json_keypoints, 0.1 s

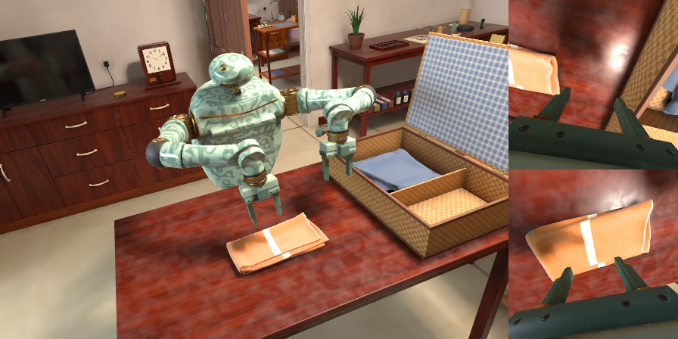R 624 -97 908, 17 10 -98, 1 100 10, 72. L 572 189 939, 16 -8 -98, 2 100 -8, 76. Base. Camera 1447 -386 1596, -82 26 -51, 36 93 -10
{"right": {"points": [602.6, -109.1, 1025.3, 623.2, -143.2, 903.1, 623.9, -51.7, 912.2]}, "left": {"points": [553.0, 198.9, 1056.8, 573.0, 237.2, 935.0, 570.9, 141.6, 942.3]}, "base": [0.0, 0.0, 0.000]}

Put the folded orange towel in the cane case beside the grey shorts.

{"right": {"points": [602.9, -136.3, 1018.0, 624.6, -170.3, 895.9, 625.2, -78.8, 905.2]}, "left": {"points": [565.8, 169.4, 1043.0, 587.7, 207.9, 921.2, 586.2, 110.3, 929.4]}, "base": [0.0, 0.2, 0.000]}
